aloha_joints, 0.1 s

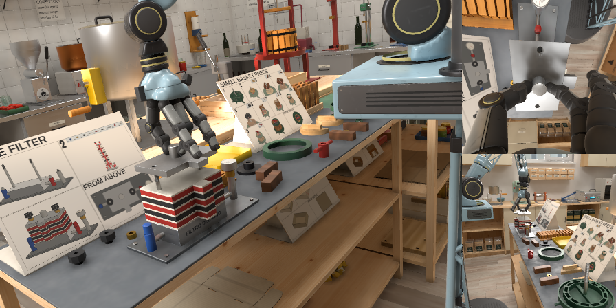R joints -13 34 29 115 -21 40 -118, 520 343 217, -6 0 -100, -99 13 6, 23, tips 0 -24 175, 30 99 175, 0 22 177, -30 103 173. Torso joints 659. Base. Camera -110 1036 472, 54 -79 -30, -84 -52 -13
[-0.221, 0.585, 0.501, 2.007, -0.367, 0.693, -2.060, 0.15, 0.000, -0.024, 0.175, 0.030, 0.099, 0.175, 0.000, 0.022, 0.177, -0.030, 0.103, 0.173, 0.659, 0.000, 0.000, 0.000]

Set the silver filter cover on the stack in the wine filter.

[-0.224, 0.592, 0.499, 2.003, -0.369, 0.692, -2.058, 0.05, 0.000, -0.004, 0.167, 0.030, 0.099, 0.175, 0.000, -0.010, 0.162, -0.030, 0.108, 0.170, 0.660, 0.000, 0.000, 0.000]
